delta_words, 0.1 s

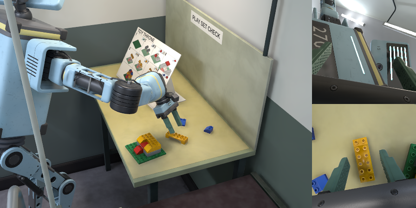R 85 920 1250, 42 86 -29, -54 -2 -84, 54. L -525 747 1593, 58 -57 -58, 12 -65 75, 110. Base. Camera 987, 0 54 84, 100 0 0

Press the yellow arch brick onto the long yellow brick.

R right 2 down 7 away 1 cw 1 tipright 1 L right 0
